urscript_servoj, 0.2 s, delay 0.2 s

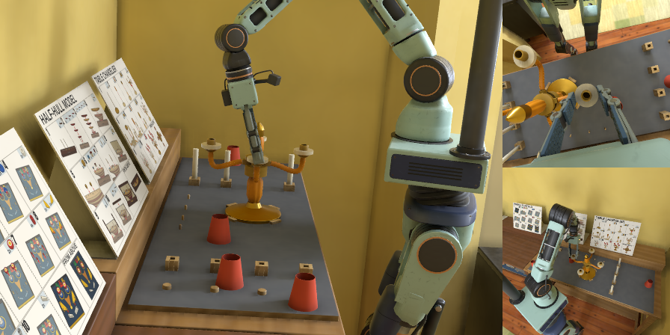R joints 8 34 34 105 -18 63 18, 411 129 1013, -27 -7 -96, -27 96 0, 49. Torso joints 439. Base. Camera 8 1759 1418, 24 -94 -26, -96 -26 6
servoj([0.1379, 0.6019, 0.5864, 1.8395, -0.3162, 1.0960, 0.3203])
rq_move(164)
set_torso([0.439])
set_base([0.000, 0.000, 0.0000])

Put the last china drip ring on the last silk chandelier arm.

servoj([0.1352, 0.6050, 0.5840, 1.8405, -0.3183, 1.0916, 0.3227])
rq_move(129)
